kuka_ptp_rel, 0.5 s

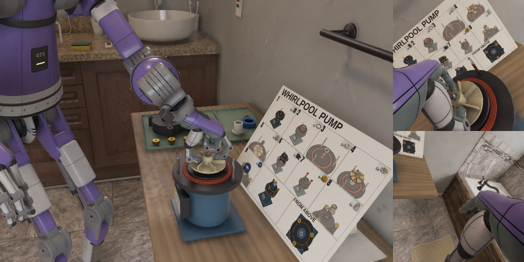R joints 17 28 25 131 36 -94 1, 392 -344 222, 0 0 -100, 100 0 0, 96, tips 15 -12 123, 21 106 124, 4 106 125, -13 107 122. L joints 66 -2 -47 72 -8 -103 83, 575 28 161, 0 0 -100, -70 -71 0, 18, tips 17 -23 107, 17 -68 108, 7 -44 64, -10 -41 57. Torso joints 468. Base. Camera 921 -576 596, -47 76 -45, 85 53 1

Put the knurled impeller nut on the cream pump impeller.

L: PTP_REL {A1 0.90, A2 0.02, A3 0.57, A4 1.73, A5 0.23, A6 -2.23, A7 -1.04}
L: GRIP(20.5)
L: SET_thumb({thumb_x 0.2, thumb_y -1.8, thumb_z -0.9})
L: SET_middle({middle_x 0.0, middle_y -0.6, middle_z 6.5})
L: SET_ring({ring_x 0.1, ring_y 0.2, ring_z 6.8})
